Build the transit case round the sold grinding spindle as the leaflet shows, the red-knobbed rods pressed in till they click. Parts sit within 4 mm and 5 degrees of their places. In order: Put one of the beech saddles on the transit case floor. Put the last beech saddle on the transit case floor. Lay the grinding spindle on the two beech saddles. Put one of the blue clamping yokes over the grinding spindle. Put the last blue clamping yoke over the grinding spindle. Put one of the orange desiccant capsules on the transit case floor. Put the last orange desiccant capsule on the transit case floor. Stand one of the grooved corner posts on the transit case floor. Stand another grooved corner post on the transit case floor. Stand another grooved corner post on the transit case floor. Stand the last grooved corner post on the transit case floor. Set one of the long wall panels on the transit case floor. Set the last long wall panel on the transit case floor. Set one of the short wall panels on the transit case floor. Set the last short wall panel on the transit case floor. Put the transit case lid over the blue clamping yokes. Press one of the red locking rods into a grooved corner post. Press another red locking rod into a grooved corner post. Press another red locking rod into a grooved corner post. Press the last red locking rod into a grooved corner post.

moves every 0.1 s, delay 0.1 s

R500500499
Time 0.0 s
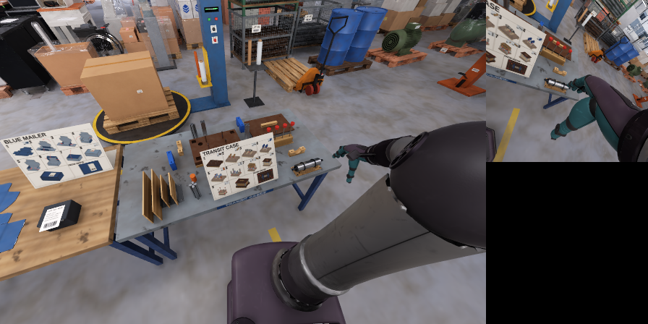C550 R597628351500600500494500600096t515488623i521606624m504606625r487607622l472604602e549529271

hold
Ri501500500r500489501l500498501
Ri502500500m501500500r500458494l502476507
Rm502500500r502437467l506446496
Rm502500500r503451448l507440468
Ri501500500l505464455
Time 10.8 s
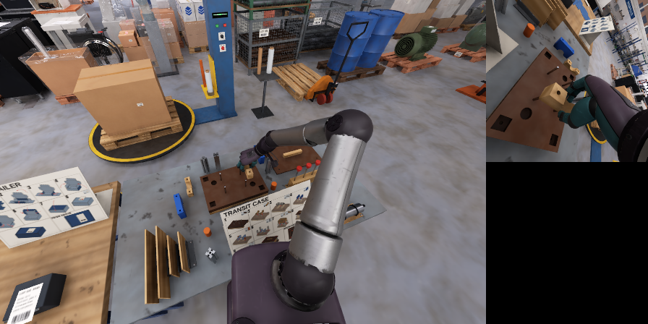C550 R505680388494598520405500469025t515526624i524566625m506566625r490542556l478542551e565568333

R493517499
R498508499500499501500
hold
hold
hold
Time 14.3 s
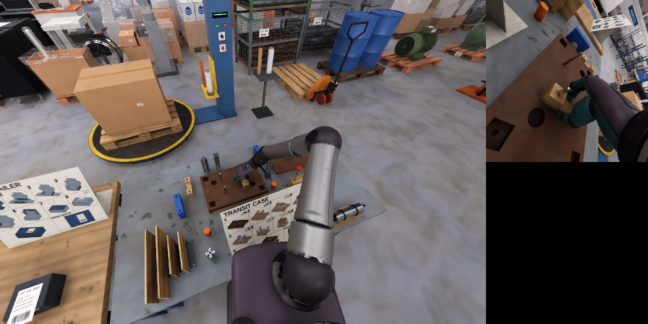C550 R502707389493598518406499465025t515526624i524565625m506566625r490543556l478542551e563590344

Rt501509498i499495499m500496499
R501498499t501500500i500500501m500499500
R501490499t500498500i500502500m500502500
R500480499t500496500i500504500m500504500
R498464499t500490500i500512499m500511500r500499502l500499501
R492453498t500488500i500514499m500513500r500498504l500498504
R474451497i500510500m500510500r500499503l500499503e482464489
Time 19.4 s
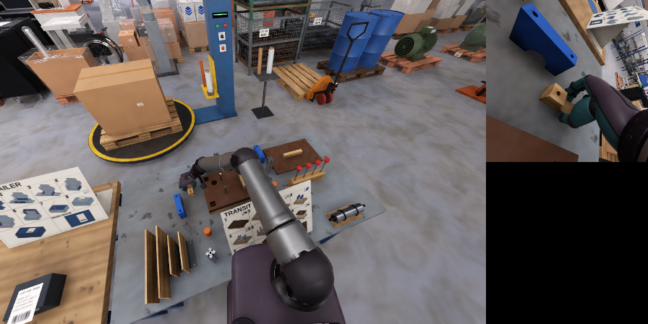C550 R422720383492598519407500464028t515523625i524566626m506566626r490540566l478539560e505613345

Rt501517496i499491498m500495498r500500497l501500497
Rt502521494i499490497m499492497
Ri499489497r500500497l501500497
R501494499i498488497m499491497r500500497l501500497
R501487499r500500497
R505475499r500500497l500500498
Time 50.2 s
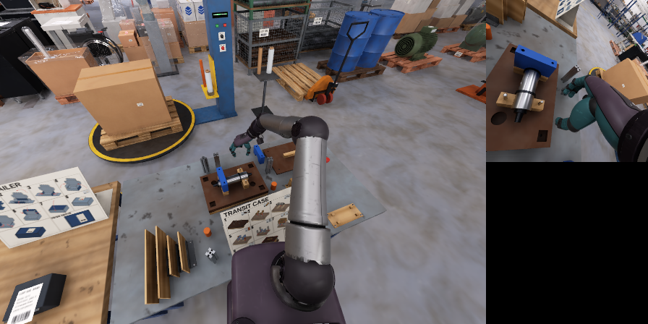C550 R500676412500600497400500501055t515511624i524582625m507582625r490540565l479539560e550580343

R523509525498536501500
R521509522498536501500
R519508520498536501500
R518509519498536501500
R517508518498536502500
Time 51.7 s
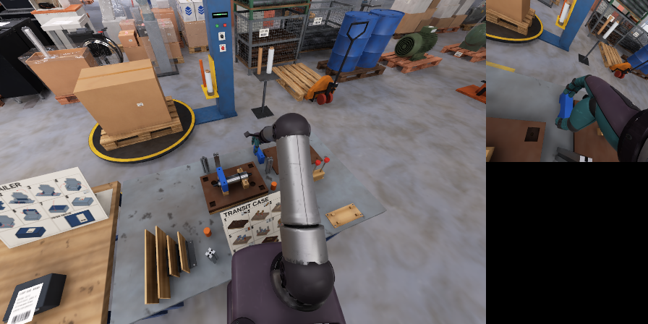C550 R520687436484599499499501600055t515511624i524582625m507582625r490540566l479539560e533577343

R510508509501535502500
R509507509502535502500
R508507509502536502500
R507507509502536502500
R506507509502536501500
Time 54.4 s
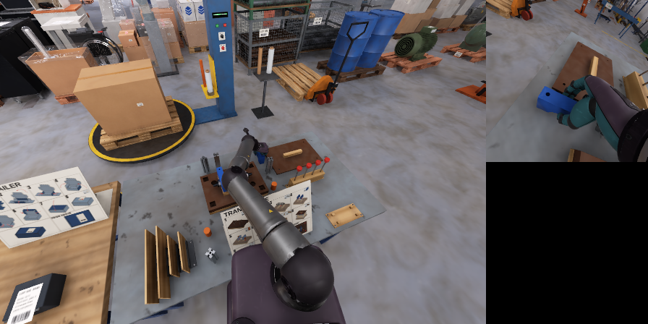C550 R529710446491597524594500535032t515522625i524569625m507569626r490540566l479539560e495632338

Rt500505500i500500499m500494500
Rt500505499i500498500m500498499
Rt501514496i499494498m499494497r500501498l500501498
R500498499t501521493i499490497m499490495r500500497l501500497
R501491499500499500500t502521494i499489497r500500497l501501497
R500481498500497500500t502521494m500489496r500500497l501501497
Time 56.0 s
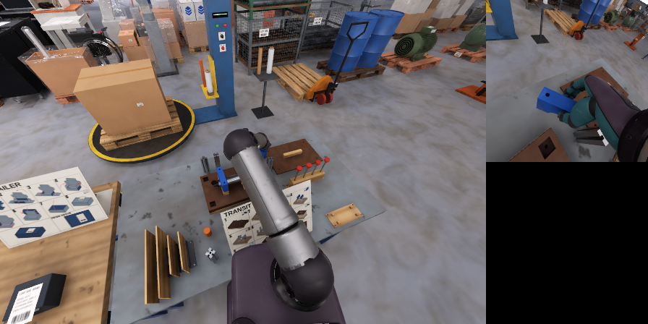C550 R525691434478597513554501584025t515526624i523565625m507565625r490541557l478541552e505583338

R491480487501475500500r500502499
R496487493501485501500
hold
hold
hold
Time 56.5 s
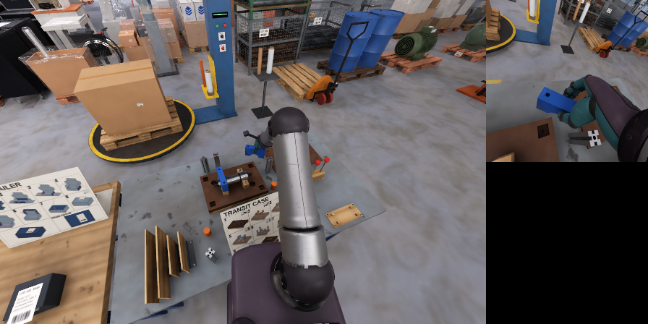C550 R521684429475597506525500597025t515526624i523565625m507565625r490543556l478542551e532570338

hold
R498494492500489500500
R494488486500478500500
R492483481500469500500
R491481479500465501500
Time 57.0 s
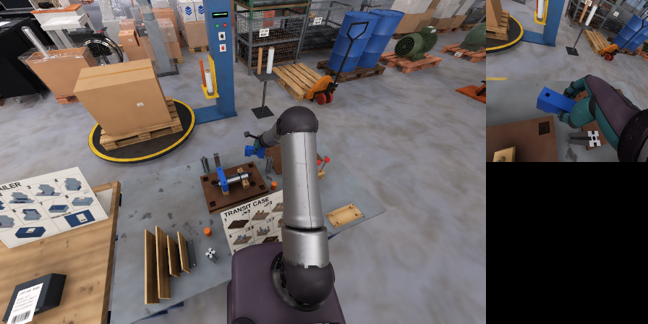C550 R520683427475597503515500599025t515526624i523565625m507565625r490543556l478542551e540569338

R490482479500464501500
R490482479500464501500e541504494
R490484479500464501500e531505495
R489485478500464501500
R489486478500464501500
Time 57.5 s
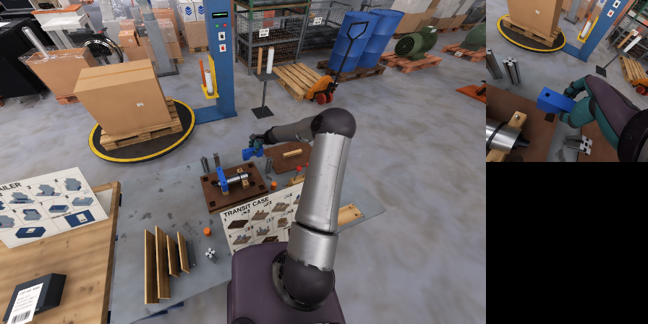C550 R516676418476597491465501594025t515526624i523565625m507565625r490543556l478542551e559568335

R489486478500464501500
R489488477500464501500
R489489477500465500500
R488490478500465500500
R488490478500465500500
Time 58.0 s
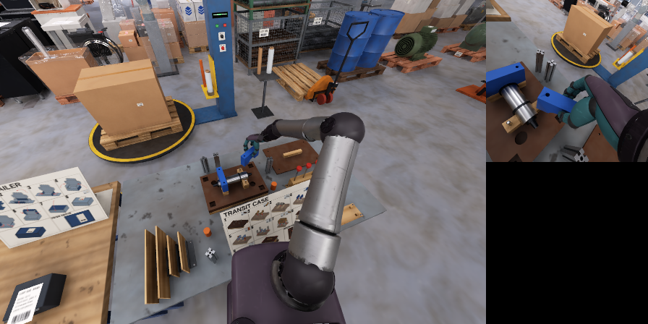C550 R511672409483597480423500564025t515526624i523565625m507565625r490543556l478542551e565572335

R488491477499464500500
R488493477499464500500
R488494477499464500500
R488496477499465500500
R488499477500465500500
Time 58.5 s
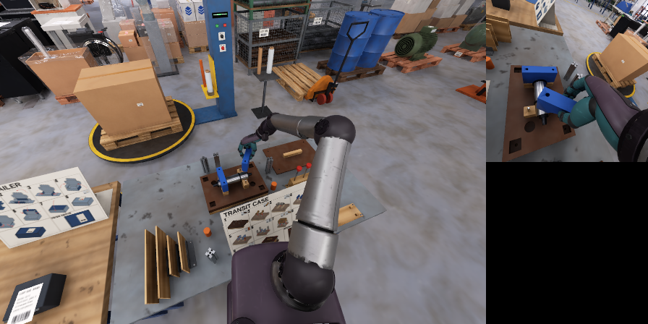C550 R507669400496597475402500518025t515526624i523565625m507565625r490543556l478542551e563576339

R488503478500466501500
R489510480500469500500
R491516483499474500500
R494520487499482500500
R497520493500490500500
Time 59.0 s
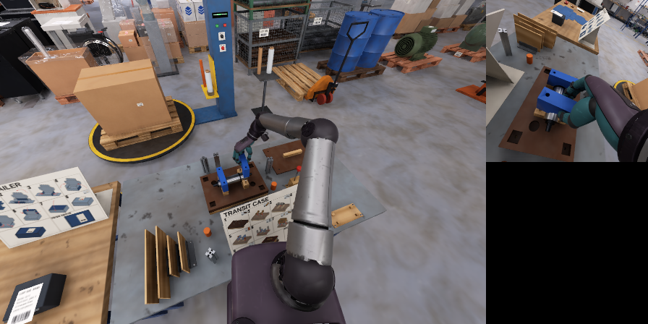C550 R502671391507597475404500472025t515526624i523565625m507565625r490543556l478542551e556582343

R499515496
Ri499490497m499489495
R501502499500500500500
R501499499
hold
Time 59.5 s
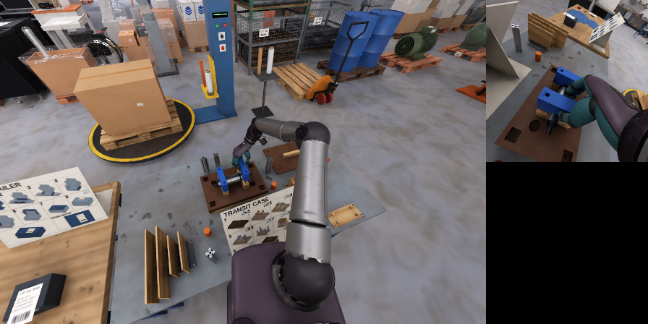C550 R501677390510597476407500464025t515526624i524565625m507565625r490543556l478542551e554586345

hold
R500501500499500500500
R500503500498500499500
R500505500
R500504499
R500504499
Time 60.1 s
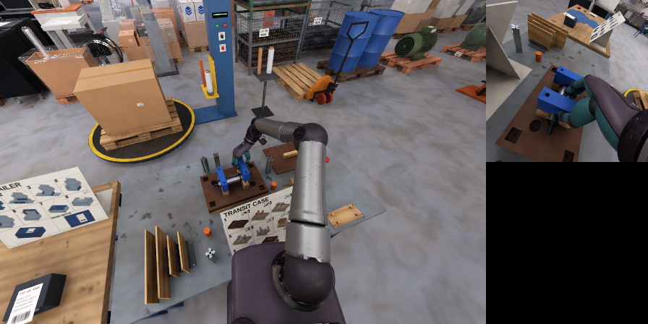C550 R501678390510596474407500464025t515526624i524565625m507565625r490543556l478542551e553588346

R501504499
R501505499
R501505499
R501504499
hold
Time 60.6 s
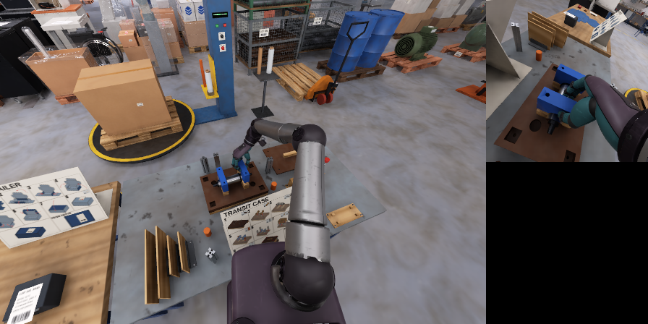C550 R501681390511596474407500464025t515526624i524565625m507565625r490543556l478542551e553590347

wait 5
R500499498
hold
hold
hold
R501505499
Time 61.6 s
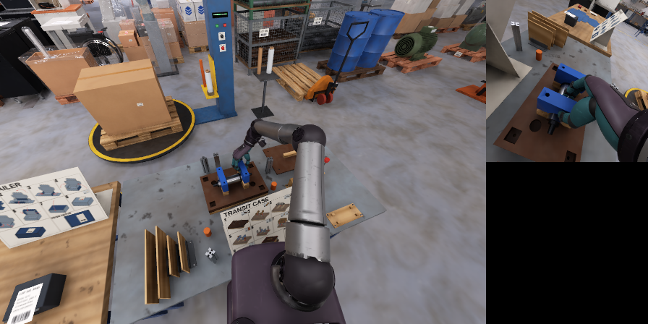C550 R501682390511596474407500464025t515526624i524565625m507565625r490543556l478542551e553590347

R501511499
R501515499
R500515499
hold
hold
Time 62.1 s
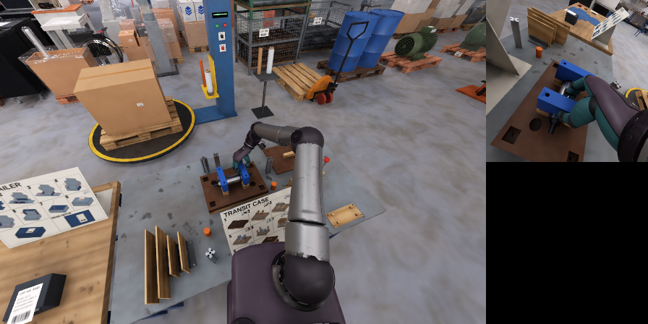C550 R501687390511596474407500464024t515525624i524565625m507565625r490543556l478542551e552593348

R501500499
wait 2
Rt501511498i499495499m499495499
R501498499t500499500i500499500m500499500
R501491499t500498500i500502500m500502500
R501481499500501500500t500496500i500504500m500504500
R505466498501503500500t500491500i500511500m500512500r500499502l500499501
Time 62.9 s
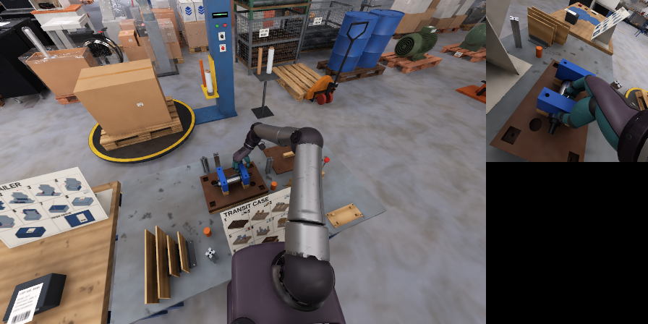C550 R501686390511596474407500464028t515523625i524566625m507566626r490543556l478542551e552593348

R511458497501507499500t500489500i500514500m500515500r500496504l501498505
R524463496502516498500t500492500m500510500r500499505l500499503
R536477494503524497500r500499503l501498503
R545494493504530495500t500499500i500501500r500500502l501498503
R549507492503533495500r500500502
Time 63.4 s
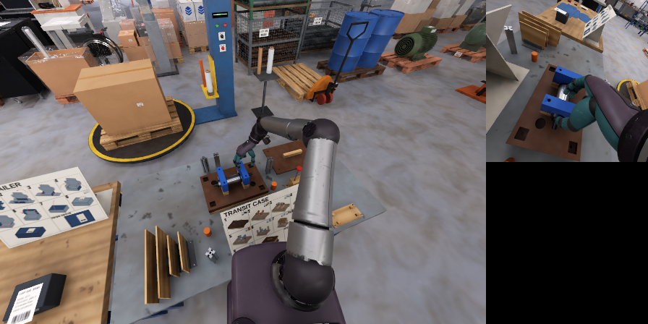C550 R507673389509596475403503478054t515512625i524581625m507581626r490541561l478540555e560580341

R549517493503533494500r500500502l500500502
R549524493502533494500r500500502
R548530493502533493500r500500502l500500501
R548534493502532493500r500500502l500500502
R547538493501531493500r500500502
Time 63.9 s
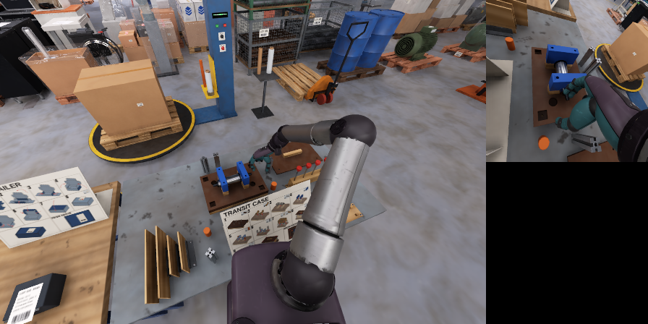C550 R527680387505597475404511525054t515512625i524581625m506581626r490540564l479539558e572571332

R545541493500530494500
R539543493500526495500
R531542494500522495500
R521537496500515496500
R511529498
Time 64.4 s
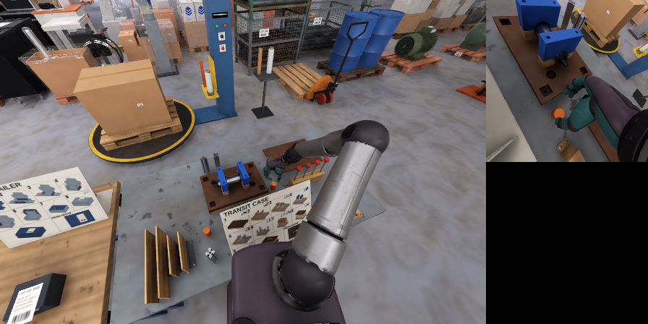C550 R544697385502596473423519561054t515512625i524581625m506581626r490540566l478539560e579574330

R505518499
R502508499
hold
hold
hold
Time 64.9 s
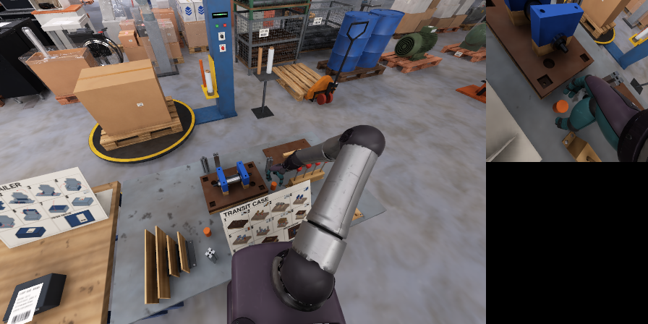C550 R547705384503596473428520566054t515512625i524581625m506581626r490540566l478539560e580579332

hold
hold
R499499499
R499499500
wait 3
R500505499t500505500i500495500m500495500
R501511499
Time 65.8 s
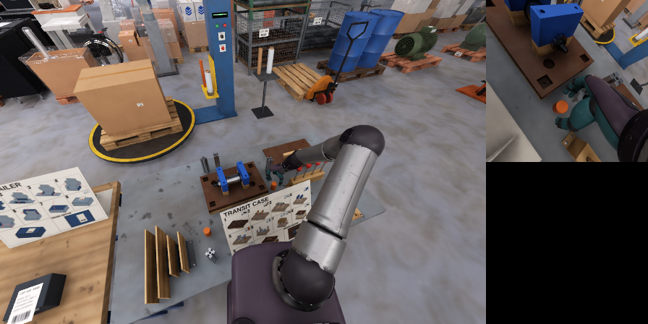C550 R547705385503596473428520566054t515512625i524581625m506581626r490540566l478539560e580579332

R501516499t500505500i500495500m500495500
R501517499t500504500i500495500m500495500
R500514499t500504500i500495500m500494500
R500510499t500504500i500495500m500494500
R499506499t500504500i500495500m500494500
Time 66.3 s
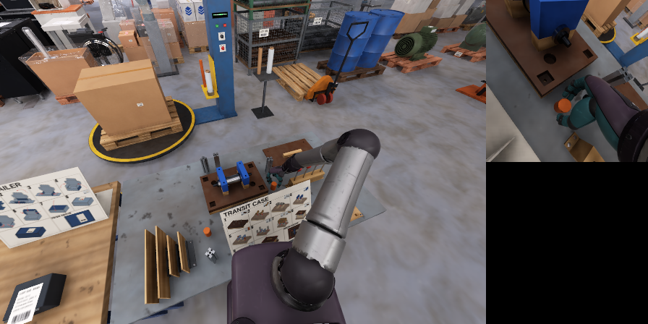C550 R547711384503596473428520566037t515519625i524572625m506571626r490540566l478539560e581583334

Rt500505500i500495500m500494500
Rt500505500i500495500m500494500
Rt499500500i500495500m500499500
Ri500495500m500500499
Rt500503499i500499500m500497499
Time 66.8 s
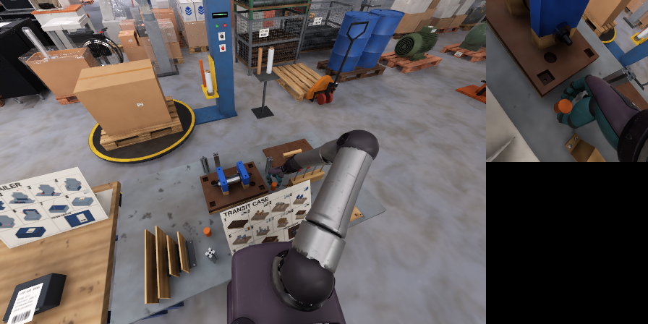C550 R547712385503596473428520566029t515522625i524565626m506566626r490540566l478539560e581585334

Rt501511498i500498499m500495498r500500499l501501499
R500498499t502515497i499497498m500493498r500500497l501500497
R500490499500501500500i499496498l501500497
R499481499500502500500t501512498i499495499r500500497l501500497
R493469499501508500500r500500497l501500497e490472492
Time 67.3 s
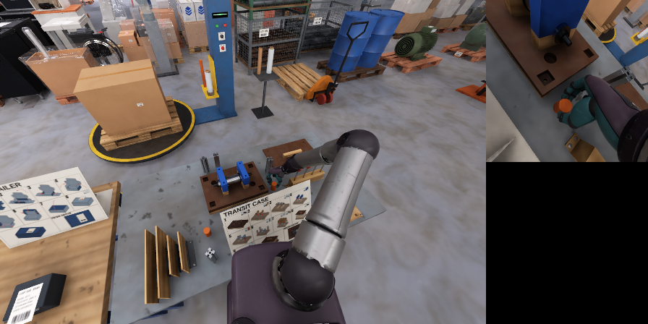C550 R547711384503596473428520567026t516524624i524565625m507566626r490540563l479539557e581584334

R487462498501515501500i499494499e486464488
R479459498502523501500m499492497r500500497l500500498
R474460498502529502500t501512497l500500498
R470464498502532501500t501513497i499494498r500501497l500501498
R468467498503534501500t501515496i499493498m500492497l500501498
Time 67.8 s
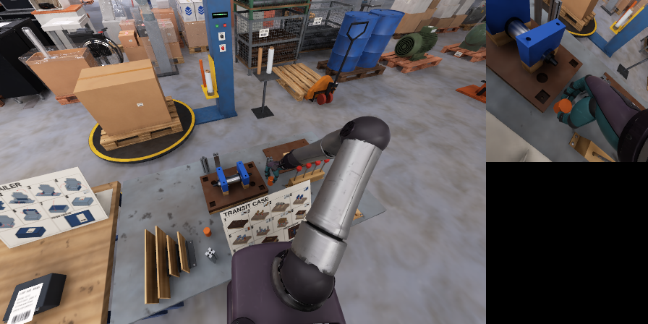C550 R540696384494597476449518584026t516524625i524565625m506565626r490540559l479539553e576570329

R467471497503535501500m500491497
R467474497503535501500r499501499l500501499
R468478496503535500500
R467482497503535500500
R467489497503535500500r500501499l500501499e436483497
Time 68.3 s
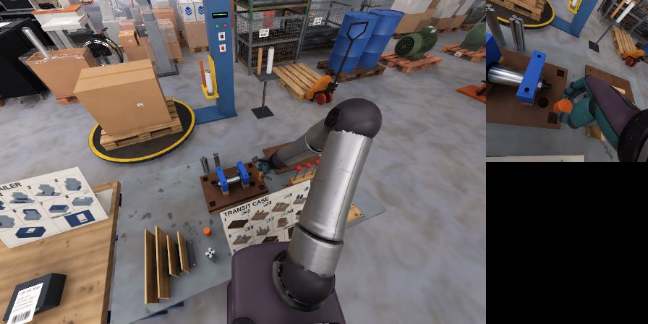C550 R526685384483597486496514599025t516524624i524565625m506565626r490542557l478541552e560556325

R469498497503533499500
R479517497502523499500
R489533497
R498539498
R501532499501501500500
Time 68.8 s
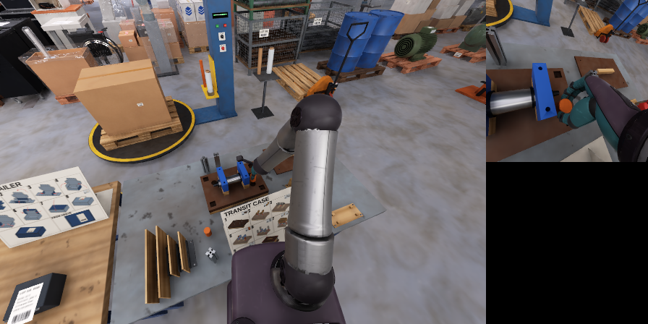C550 R516692384480598495530511595025t516524624i524565625m506565626r490542556l478542551e543558330

R500519499
hold
hold
hold
hold
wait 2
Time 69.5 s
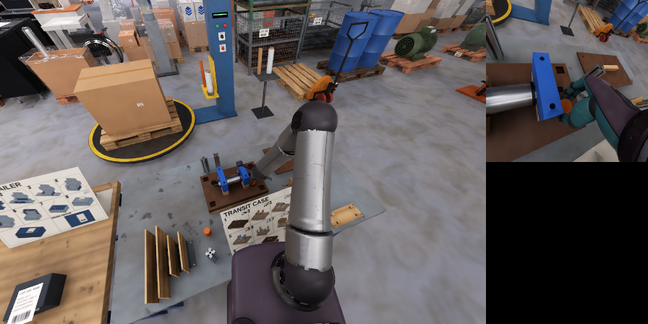C550 R516697384480598496531510595025t516524624i524565625m506565626r490542556l478542551e545563334

R502500499
hold
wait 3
R501499499498503501500t500515497m500491496r500501500
R501499500497505502500
R502498501496508503500
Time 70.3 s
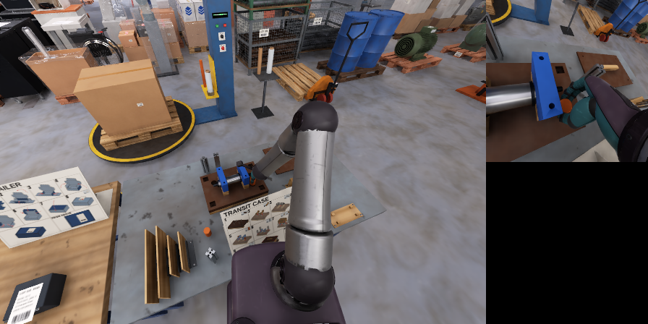C550 R516697384480598495532511594026t515524624i524564625m507565626r490543556l478542551e544562334

R502499501495509503500
R502499501495509503500
R501499501495507503500
hold
R501498500499502501500
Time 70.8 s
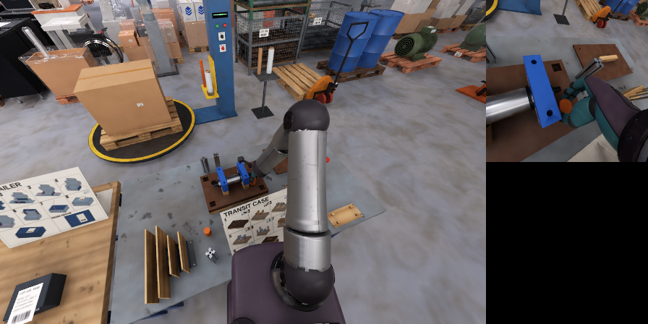C550 R517697384475596491541519589026t515524625i524564625m507565625r490543556l478542551e539561333

R501499499500501500500
hold
hold
hold
R501501499500500499500
R500503499501500498500
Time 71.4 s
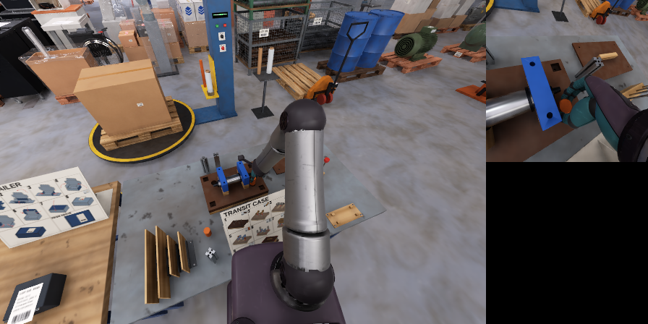C550 R517696384474596491543520588026t515524625i524564625m507565625r490543556l478542551e537561332

R500504499
R500505499
R501505499
R501505499
R501507499
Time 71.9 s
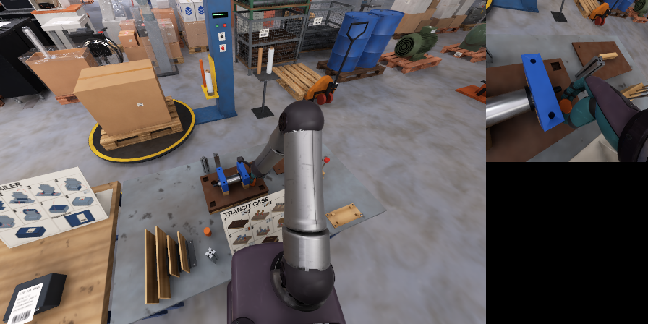C550 R517699384476597492543518588026t515524625i524564625m507565625r490543556l478542551e537562334

R501509499
R501511499
R500511499
hold
hold
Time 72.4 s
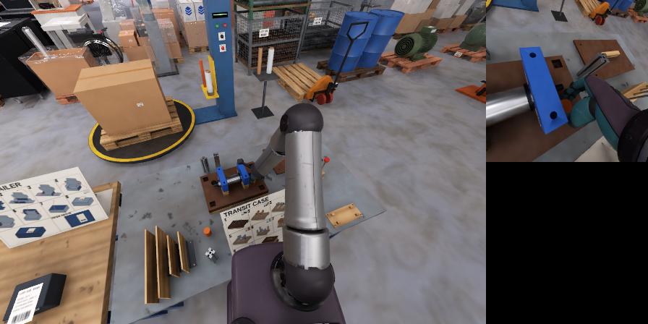C550 R517703384476597492543518588026t515524625i524564625m507565625r490543556l478542551e539566336

hold
R501500499
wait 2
Rt501508498i500497499m500495498
R501497499t500501500i500501500m500500501
R501490499t500498500i500502500m500502500
R501479499t500496500i500504500m500504500
R501466499t500494500i500508500m500507499r500499502l500499501e484472478
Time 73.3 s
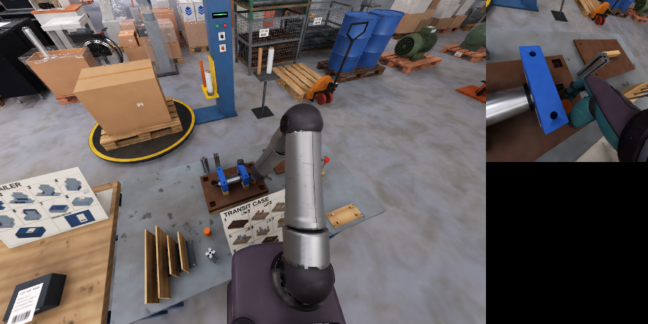C550 R517702384476597492543518588029t515522625i524566625m507567626r490543556l478542551e539566336

R501456498t500497500r500500504l501497503e477465469
R500449498t500501500i500504500r500499504l501498505e478462463
R498447497r500497504e489463461
R492450490503499504500r500498504l500500502e493466460
R486456480506499507500r500499505l500500503e502468461
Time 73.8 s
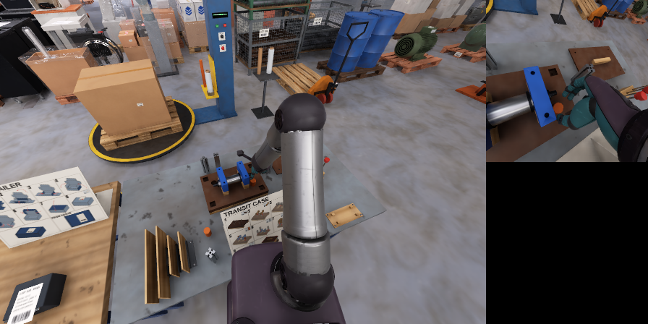C550 R517685384476597492543518588039t515520625i524573625m507574625r490541561l479539555e532552324

R479465469509500510500e519474467
R473474462510501511500e535482477
R468482458511501512500l500500502
R460487453510501511500
R453491447509501508500
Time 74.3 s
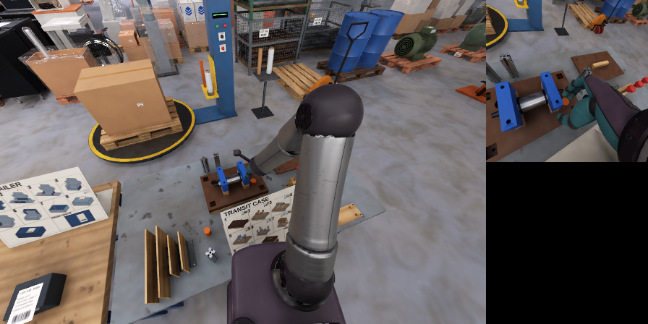C550 R506671371464593504542512590038t515520625i524573625m507574625r490540566l478539559e542542311

R447497442505503503500
R446503440501505497500
R448509443496506489500l501500500e449506504
R451513446491508483500e446513508
R455516451487509478500e447521515
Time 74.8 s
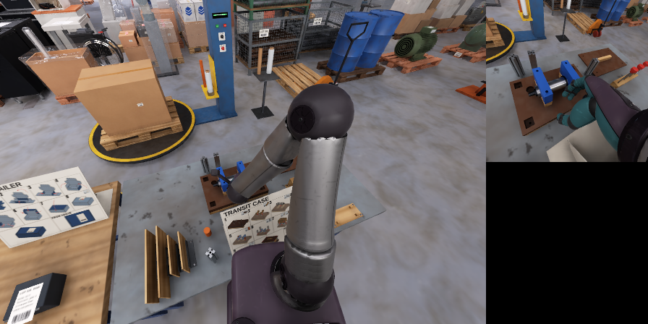C550 R485671349466593510547507588038t515520625i524573625m507574625r490540566l479539560e527543312

R458519455483509475500
R461522459481509473500
R464524464479509471500
R468526468479509471500
R471528471478509471500
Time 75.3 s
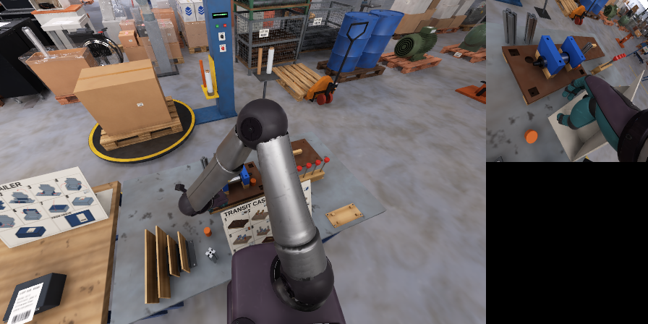C550 R471678333498600493560507580038t515520625i524573625m507574625r490540566l479539560e510554319

R473532474478508472500
R476536477479508472500
R480542481481507475500
R485546484484506479500
R491543489489504486500
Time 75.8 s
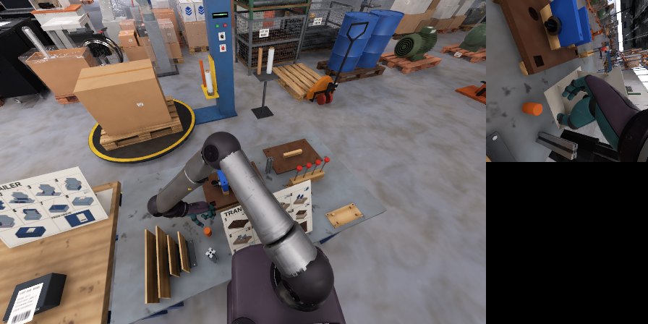C550 R461691321534586462571502570038t515520625i524573625m507574625r490540566l479539560e488583327

R495536494494502492500
R499523497497501497500
R500512499
hold
R501501499
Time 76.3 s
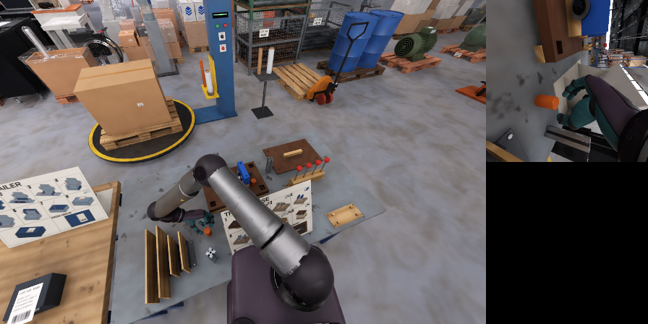C550 R458705318544576452574500567038t515520625i524573625m507574625r490540566l479539560e480601326

hold
hold
R502505500501500501500t500498500i500502500m500502500
R502511500
R502517500t500498500
R501518500
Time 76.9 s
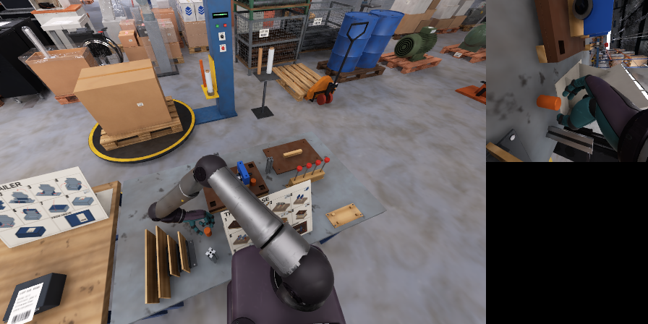C550 R458707318543577452574500567041t515519625i524575625m507575625r490540566l479539560e479602327

R501515499
R501510499
R501505499
hold
hold
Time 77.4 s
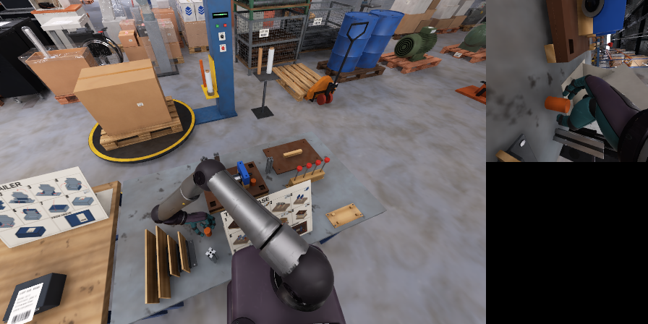C550 R459712319543577453574500567042t515518625i524575625m507576625r490540566l479539560e478607326

hold
Rt500506500i500495500m499495500
hold
Rt500506500i500495500m500495500
Rt500505500i500495500m500495500
Rt500505500i500495500m500495500
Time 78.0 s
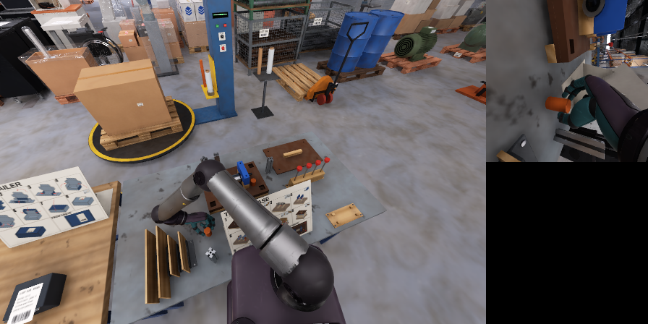C550 R459713319543577453574500567031t515524625i524570625m506571625r490540566l479539560e478607326

Rt500500499i500495500m500495500
Rt500506498i499498499m500499499
Rt501512497i499497499m500497498r500500497l500500498
R501498499t502518496i499495498m500496498
R501491499t501515496m500494498r500500497l501500497
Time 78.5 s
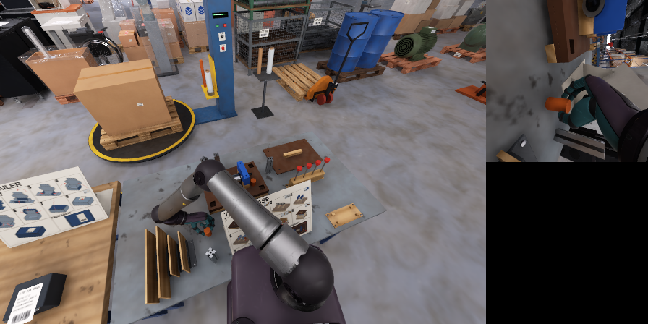C550 R459713319543577453574500567027t515526624i524568625m506568625r490540565l479539559e478607326

R501482501500498500500i499492498m500493498r500500497
R501472507500492500500t501513497r500500497l501501498
R501465515500485500500r500500497l500500498
R500462525501477500500
R500462533501472499500r500501497l500500498e503466492
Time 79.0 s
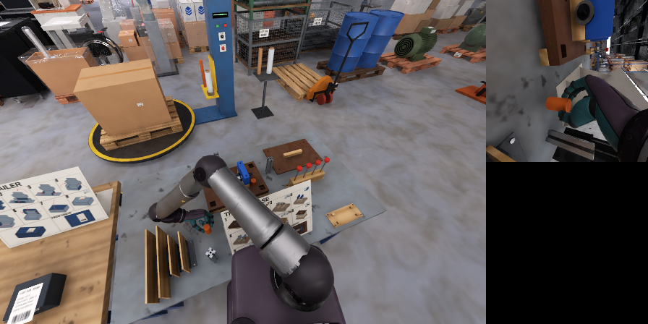C550 R459704322547577457567500575026t515527624i524567625m506568625r490540560l479540555e480598326

R500465540501469499500e506466493
R500467546500469499500i499493498l500501498e509467495
R501469553500471500500r499501498l500501498
R501470560500473500500
R502472565501478500500
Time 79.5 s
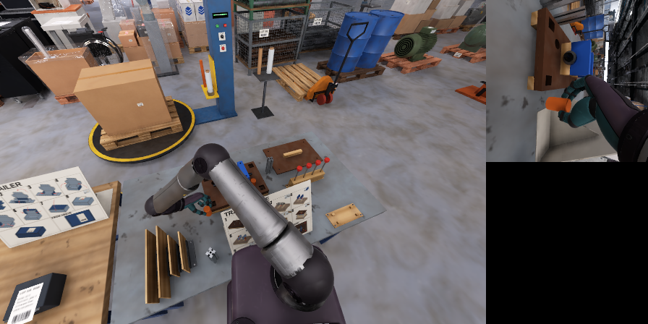C550 R459691339560577478534500594026t515527624i524567625m506568625r490541557l479540552e483587325

R502474568501482500500t502514496r500502499l500501499
R502478571501487500500
R502484573501491500500
R502496571
R503511565
